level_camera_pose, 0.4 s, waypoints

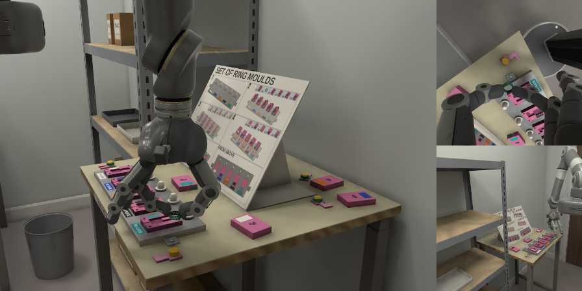R -79 317 651, -3 100 0, -99 -3 14, 13, tips 0 -22 158, 30 102 173, 0 15 160, -30 101 173. Base. Camera 376, 0 28 96, 100 0 0
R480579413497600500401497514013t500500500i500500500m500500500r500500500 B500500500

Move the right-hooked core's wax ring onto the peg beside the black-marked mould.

R479574425487599502417488555000t500504498i500499501m500495497r500499501
